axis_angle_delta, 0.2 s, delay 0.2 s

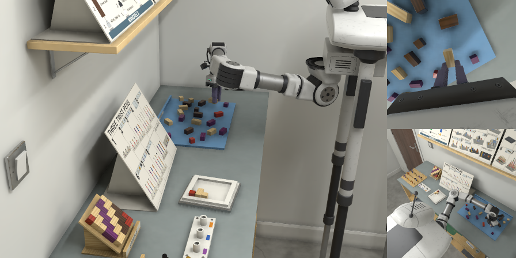R 661 -225 922, 0 1 -100, -42 -91 -1, 18. Base. Camera 394 1886 1780, 16 -89 -43, -98 -18 1

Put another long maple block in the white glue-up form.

position: -0.5 10.1 0.7; rotation: 0.01 0.02 1.00 16.1; gripper: 0.0
base: 0.0 0.0 0.0
